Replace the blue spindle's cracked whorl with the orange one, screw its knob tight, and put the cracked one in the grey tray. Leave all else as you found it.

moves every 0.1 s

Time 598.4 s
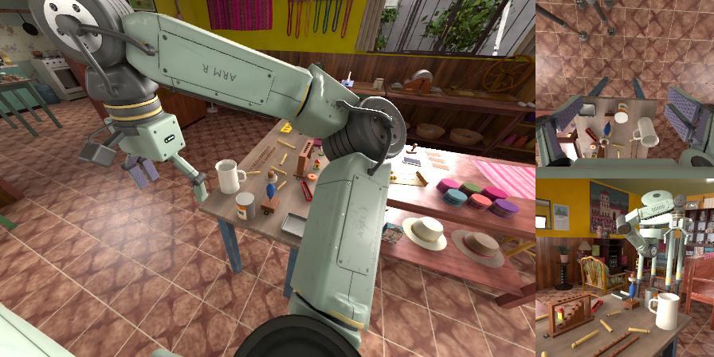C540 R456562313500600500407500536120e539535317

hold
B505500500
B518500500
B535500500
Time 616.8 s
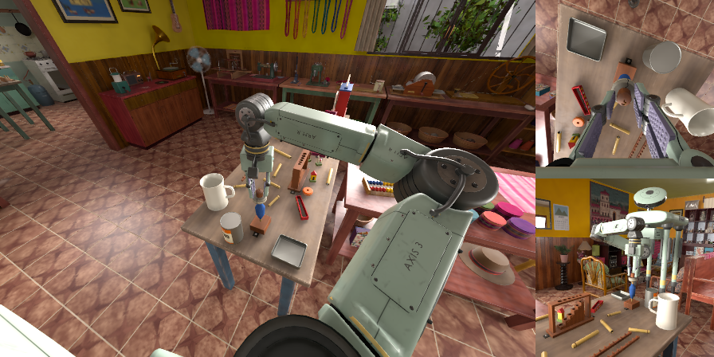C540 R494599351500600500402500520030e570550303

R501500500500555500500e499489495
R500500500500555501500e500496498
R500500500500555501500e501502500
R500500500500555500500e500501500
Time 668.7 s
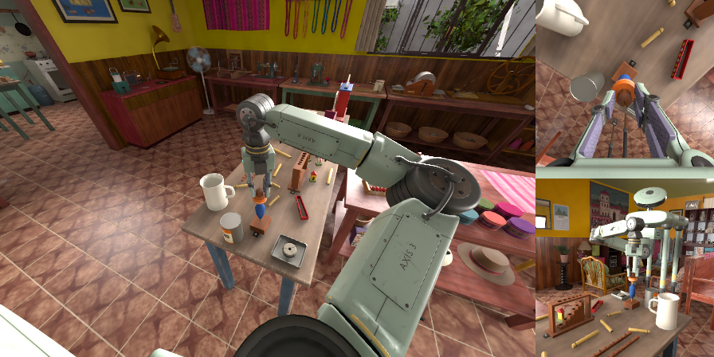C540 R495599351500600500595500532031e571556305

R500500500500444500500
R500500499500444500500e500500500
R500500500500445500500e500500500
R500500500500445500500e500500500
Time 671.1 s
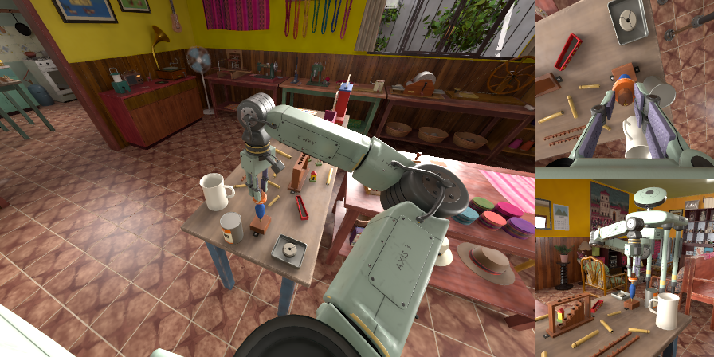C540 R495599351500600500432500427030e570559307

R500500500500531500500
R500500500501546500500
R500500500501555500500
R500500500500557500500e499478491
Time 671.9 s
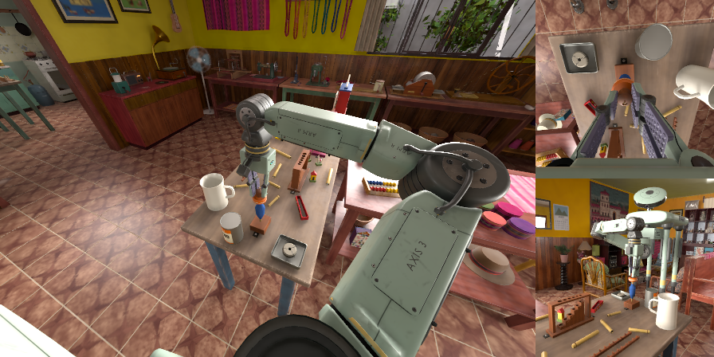C540 R495599351500600500417500555021e570547302

R500500500500557500500e501504501
R500500500500557500500
R500500501500556500500e500500500
R500500501500557500500e500498499
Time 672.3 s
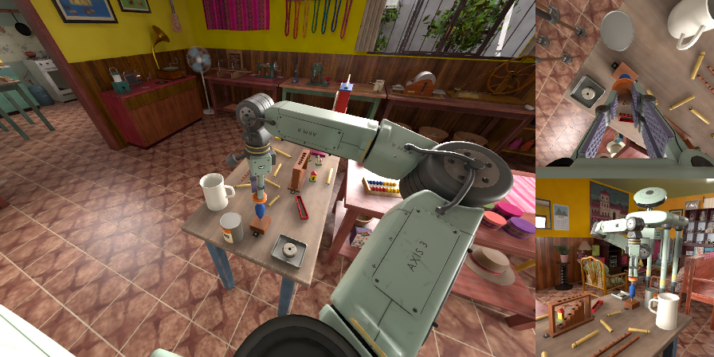C540 R495599351500600500482500598021e570546301

R500500501500557500500e501505502
R500500501500558500500e500499500
R500500501500557500500e501504502
R500500501500558500500e500498499
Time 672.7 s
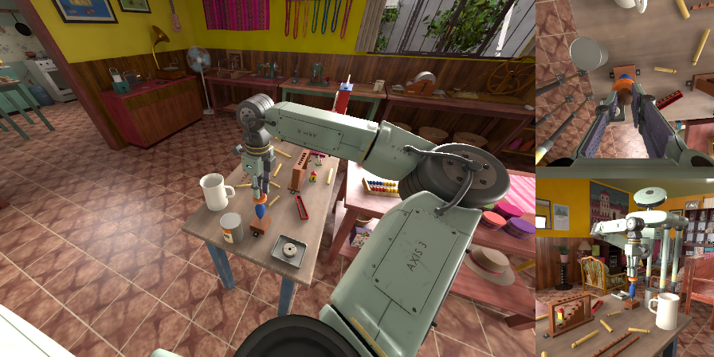C540 R495599351500600500558500581021e570547302

R500500501500557500500e500503501
R500500501500557500500e499498499
R500500501500558500500e500500500
R500500501500556500500e499498500
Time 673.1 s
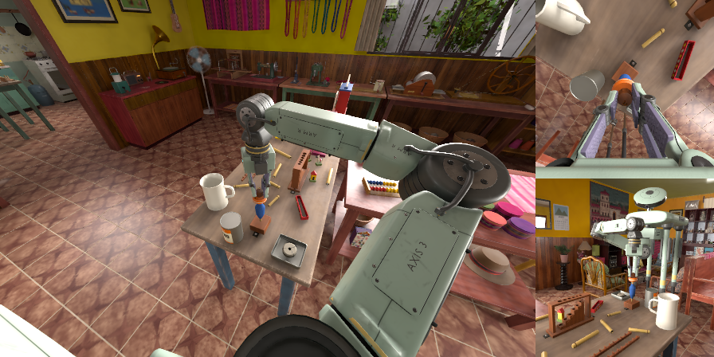C540 R495599351500600500599500514021e570547302

R500500501500557500500e500501501
R500500501500557500500e500499500
R501500501500557500500e500502501
R501500501500557500500e500500500
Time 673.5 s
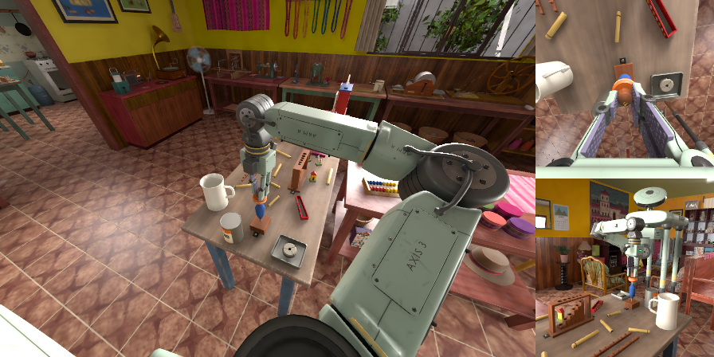C540 R495599351500600500579500438021e570547302

R501500501500557500500e500502501
R501500501500556500500e500500500
R501500501500557500500
R501500501500553500500
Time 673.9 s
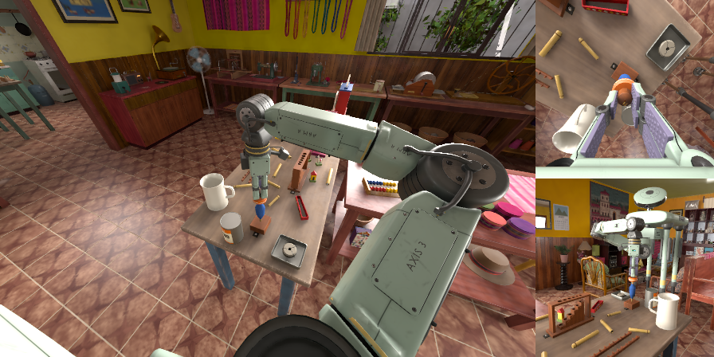C540 R495599351500600500510500400021e570546301

R501500500500534500500e497488495
R501500500500515500500
hold
hold
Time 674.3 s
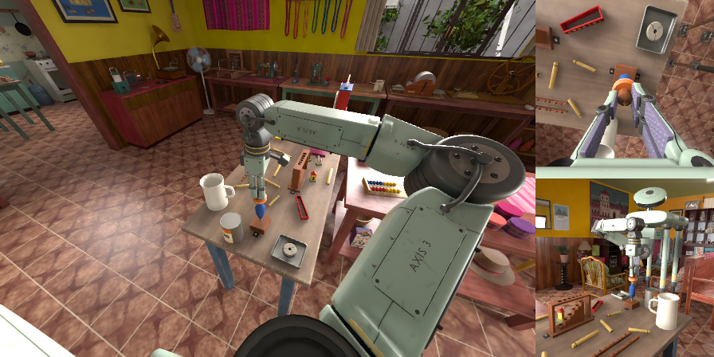C540 R495599351500600500479500402021e569543300

R501500500500496500510
R501500500500489500509
R501500500500472500500
R500500500500455500500
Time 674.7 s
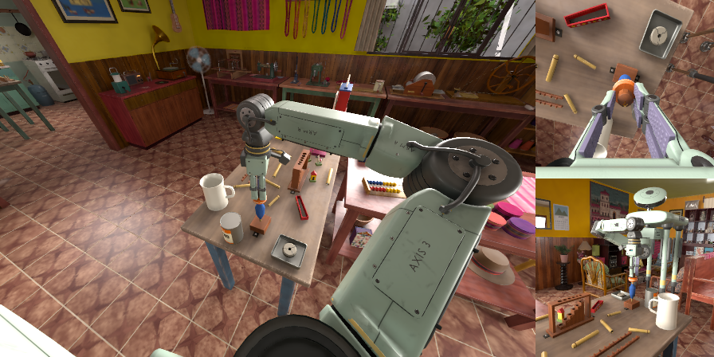C540 R495599351500600500497500400031e570545300

R499501500500447500500
R499501500500445500500e502523510
R500500500500445500500
R500500500500444500500
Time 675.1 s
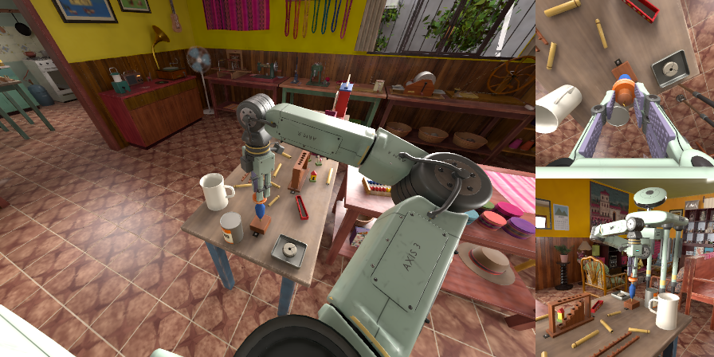C540 R495599351500600500567500425031e571553304

R500500500500444500500e500509504
R500500500501446500500e500502501
R500500500501445500500e500502501
R500500500500445500500e499497500
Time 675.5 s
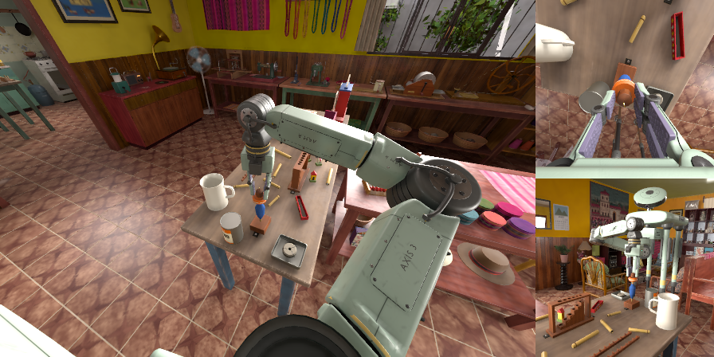C540 R495599351500600500599500485031e571556305

R500500500500445500500
R500500500500445500500e500500500
R500500500500446500500e499501501
R500500500500446499500e499500501
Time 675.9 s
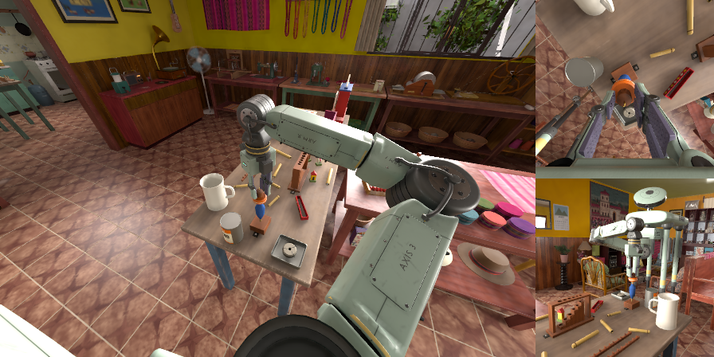C540 R495599351500600500574500567031e571556305

R500500500500445500500e500497499
R500500500500444500500
R500500500500444500500e500496498
R499500500500444500500
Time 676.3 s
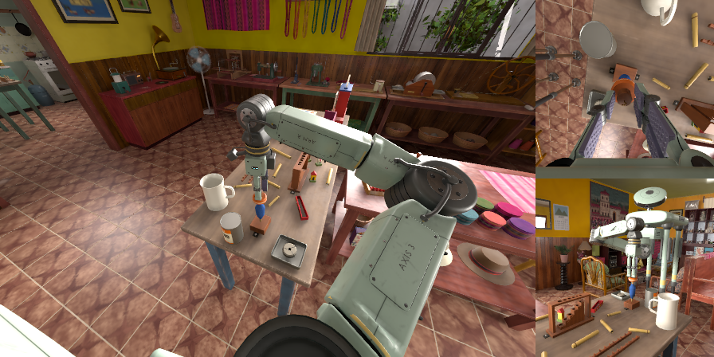C540 R495599351500600500505500600031e570556305

R500500500500446500500e500502501
R500500500500446500500e501499499
R501500500500445500500
R500500500500444500500e500496498
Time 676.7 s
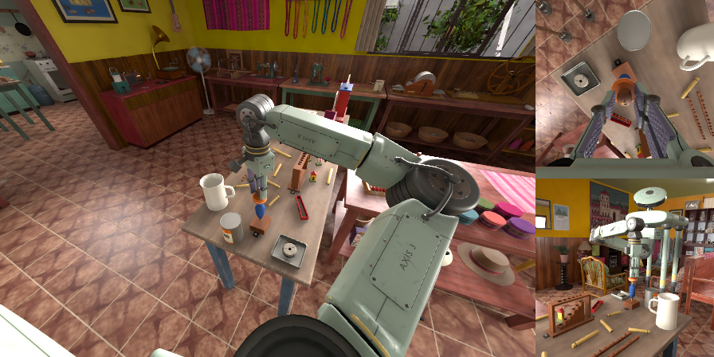C540 R495599351500600500434500575031e571557306

R500500500500444500500
R500500500500446500500e500497499
R499500500500445500500e500497499
R500500500500444500500
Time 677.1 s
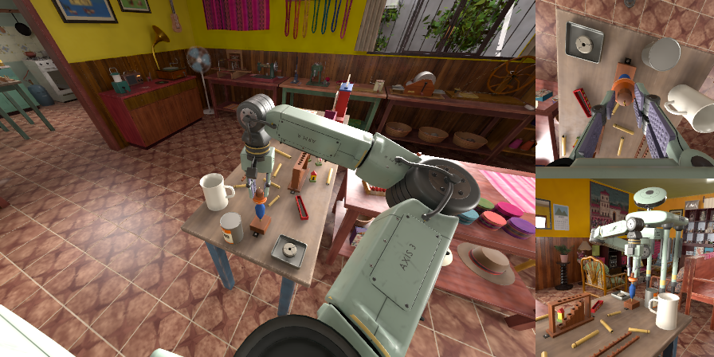C540 R495599351500600500400500507031e571556305

R500500500500444500500e500500500
R500500500500446500500e500500500
R501500500500455499500
R500500500500466500500
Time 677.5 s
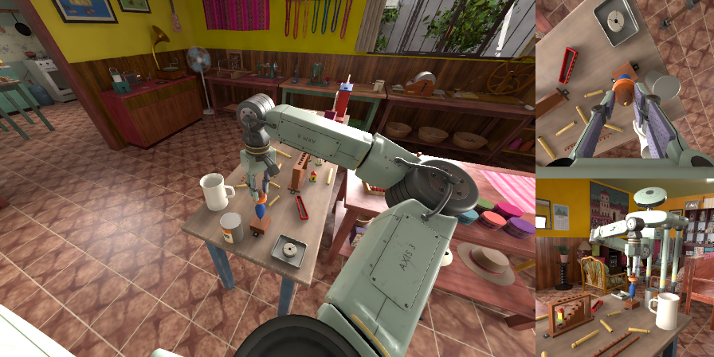C540 R495599351500600500417500444031e571557306

R500500501500481500500
R500500500
hold
hold
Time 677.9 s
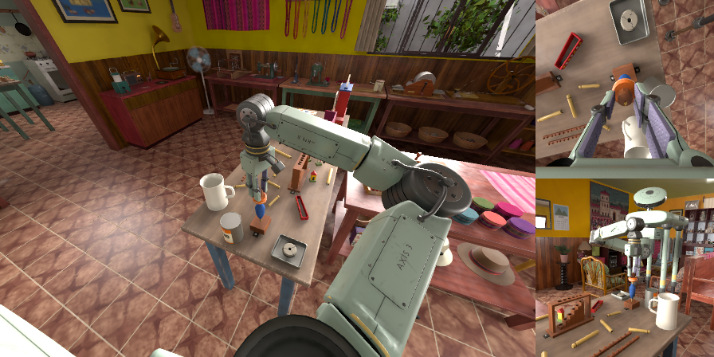C540 R495599351500600500433500426031e570559306

R500500500500506500480
R500500500500514500500
R500500500500531500500
R500500500500547500500
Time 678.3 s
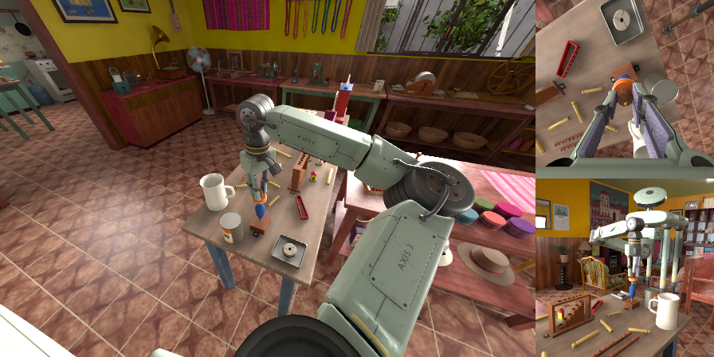C540 R495599351500600500419500442022e570557306

R500500500500556500500
R500500500500557500500e499477490
R500500500500556500500
R500500500500557500500e499487494
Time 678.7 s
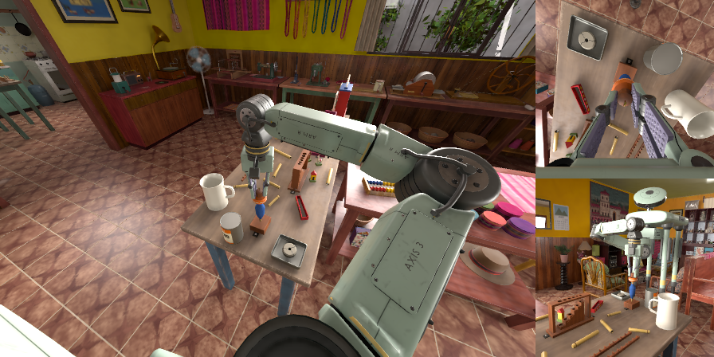C540 R495599351500600500400500507022e570548302

R500500500500557500500e499495498
R500500500500558500500e500501501
R500500500500557500500e500500500
R500500501500556500500e500502501
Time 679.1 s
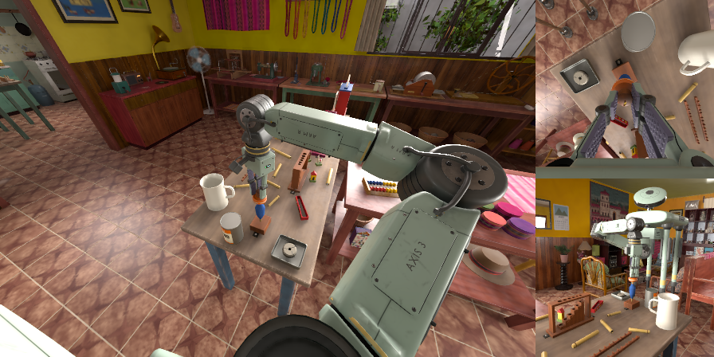C540 R495600351500600500445500583021e570547302

R500500501500557500500e500500500
R500500501500557500500e500502501
R500500501500557500500e500500500
R500500501500558500500e499497499
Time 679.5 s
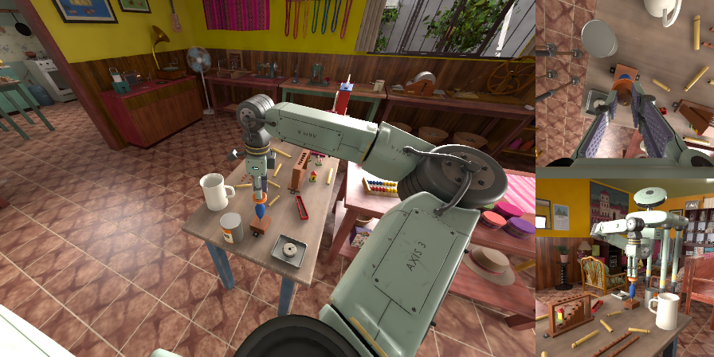C540 R495599351500600500522500598021e570548302

R500500501500557500500e500499500
R500500501500556500500e500499500
R500500501500557500500e501503501
R500500501500558500500e500500500
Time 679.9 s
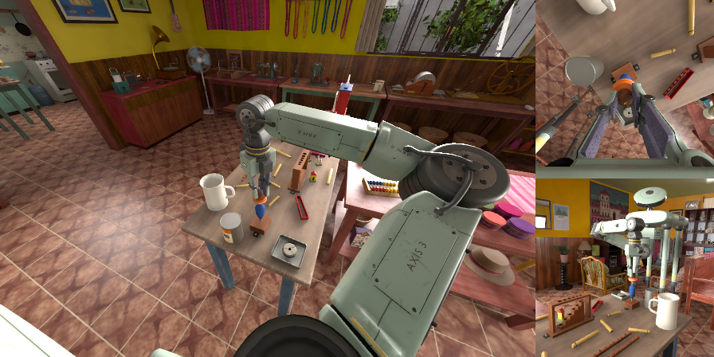C540 R495600351500600500580500560021e570547302

R500500501500557500500e500503501
R500500501500557500500e500500500
R501500501500556500500e500502501
R501500501500558500500e500496498
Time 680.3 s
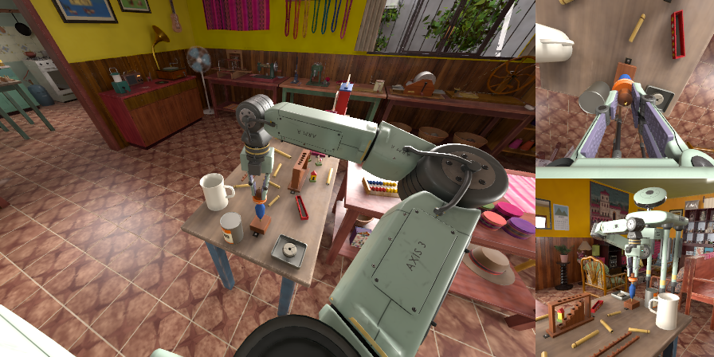C540 R495600351500600500597500474021e570547302

R501500501500558500500e500501500
R501500501500558500500e499497499
R501500501500557500500e501503501
R501500501500558500500e500498499
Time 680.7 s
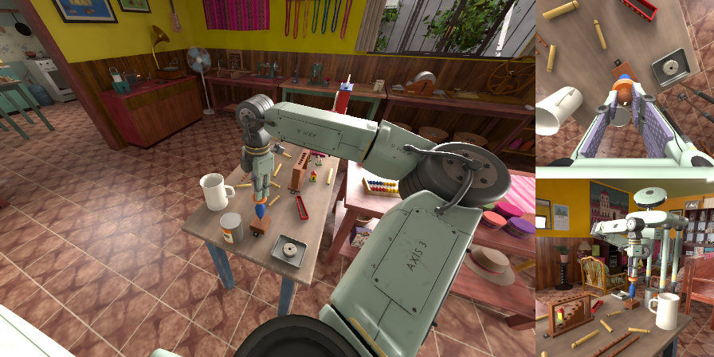C540 R495600351500600500548500412021e570547302

R501500501500557500500
R501500500500552500500
R501500500500535500500
hold
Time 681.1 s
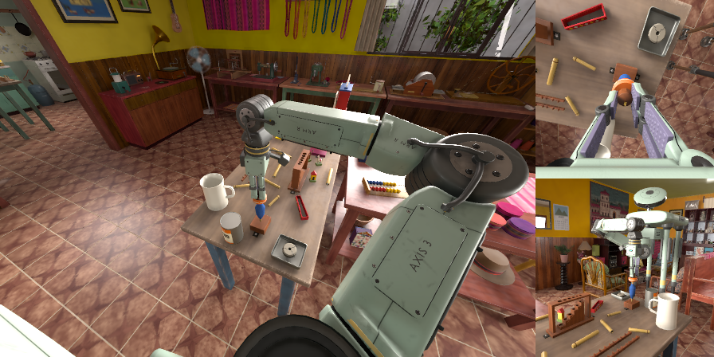C540 R495600351500600500484500401021e569541299

hold
R501500500500500500500
R501500500500500500510
R501500500500496500509
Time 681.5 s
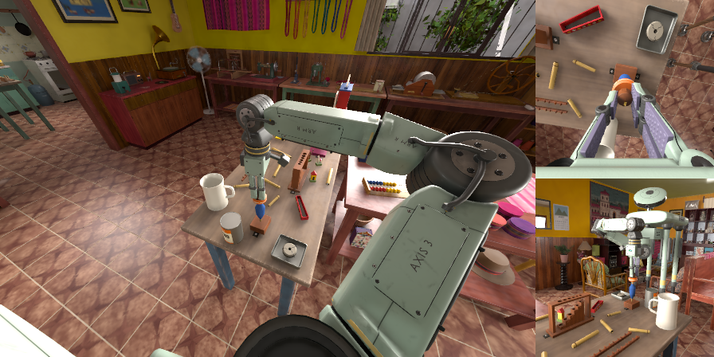C540 R495600351500600500479500402022e569541299

R500500500500489500500
R500500500500472500500e503514506
R500500500500456500500
R500500500500447500500
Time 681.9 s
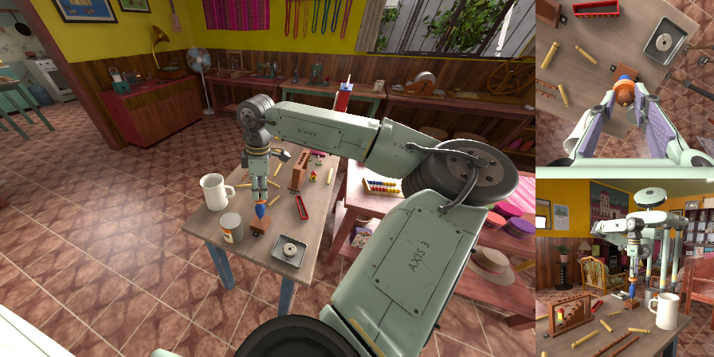C540 R495599351500600500515500401031e570546301

R499500500500446500500
R499500500500446500500
R500501500500444500500e502522509
R500501500500445500500
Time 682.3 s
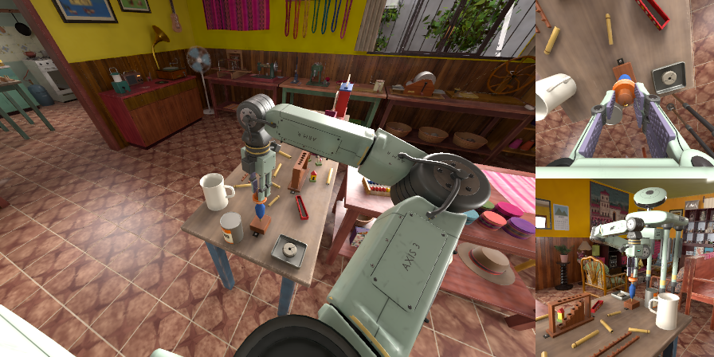C540 R495600351500600500580500440031e571554304

R500500500500445500500e500506503
R500500500500446500500
R500499500501445500500e500496498
R499501500500445500500e500497499
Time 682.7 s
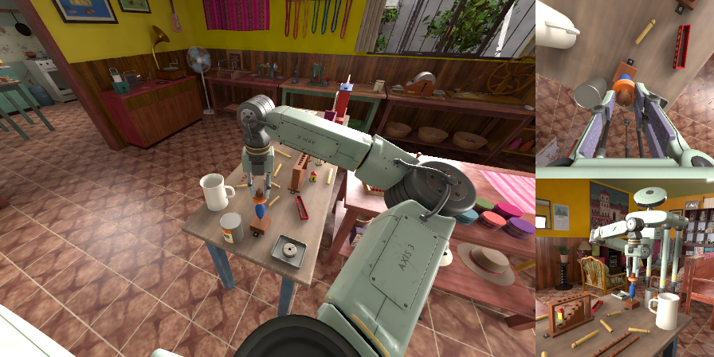C540 R495600351500600500599500513031e571557305

R500500500500444500500e500500500
R500500500500445500500e500498499
R500500500500445500500
R500499500500444500500e500500500
